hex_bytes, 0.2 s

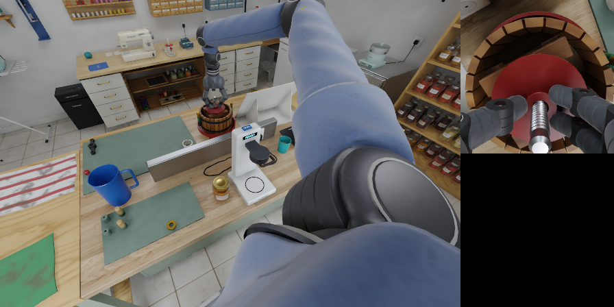R -84 608 961, 0 100 2, -100 0 2, 22, tips 0 -22 175, 15 21 177, -15 24 177. Base. Head -47 46. Camera 806, 0 73 69, 100 0 0

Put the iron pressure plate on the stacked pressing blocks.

80880484C7F97F67F3F3F800800800800800800800800800800800800800800
